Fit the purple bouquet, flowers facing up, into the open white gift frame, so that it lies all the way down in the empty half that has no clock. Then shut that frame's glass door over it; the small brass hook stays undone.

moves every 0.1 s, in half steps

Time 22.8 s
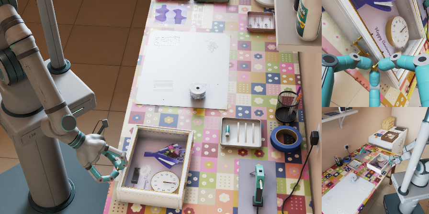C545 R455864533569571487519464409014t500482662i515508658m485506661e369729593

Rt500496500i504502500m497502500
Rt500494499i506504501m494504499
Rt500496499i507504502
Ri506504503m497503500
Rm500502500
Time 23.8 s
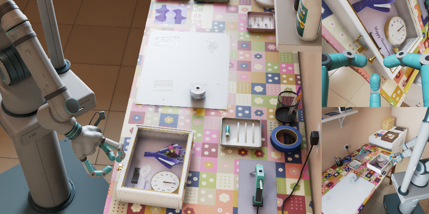C545 R451852534564576488522468408037t500471661i525514661m475514661e365721597

R508400497501500512500e452460539
R510404498503500513500e460460527
R508416497504500511500
R505432498501500507500
R504458500500500504500
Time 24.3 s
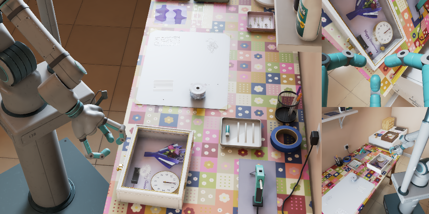C545 R453830533557581490525471408040t500470661i526515661m474515661e355712605

hold
hold
hold
hold
hold
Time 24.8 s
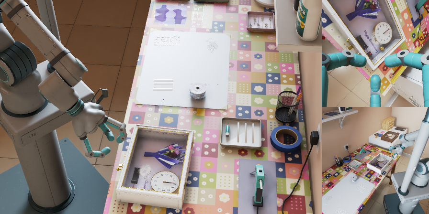C545 R453829533556582490525471407040t500470661i526515661m474515661e354712605

hold
hold
hold
hold
hold
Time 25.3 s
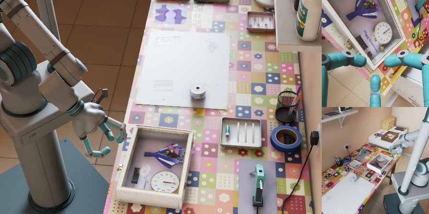C545 R453829533557582490525471407040t500470661i526515661m474515661e354712605

hold
hold
hold
hold
hold
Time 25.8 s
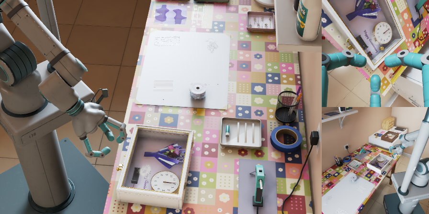C545 R453829533557582490525471407040t500470661i526515661m474515661e354712605

done
